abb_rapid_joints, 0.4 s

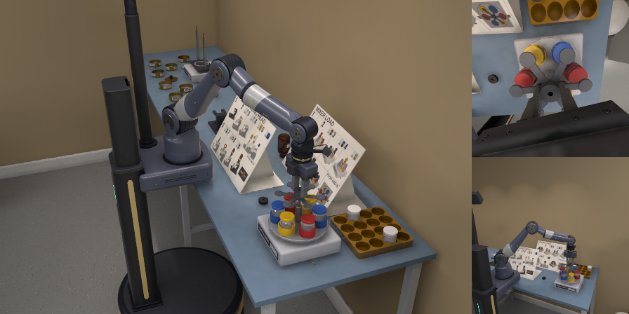R joints 62 51 53 0 76 -74, 336 -512 207, 0 1 -100, 20 -98 -1, 34. Torso joints 560. Base. Camera -281 -1746 1111, 27 83 -49, 95 -32 -2
MoveAbsJ [61.7,51.4,53.4,0.2,75.8,-73.6], vmax, fine, tool0;
g_MoveTo 34.4;
Set_torso [560.1];
Set_base [0.0,0.0,0.0];

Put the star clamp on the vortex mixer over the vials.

MoveAbsJ [61.6,52.9,55.0,0.2,72.6,-73.5], vmax, fine, tool0;
g_MoveTo 26.1;
Set_base [0.0,0.1,0.0];
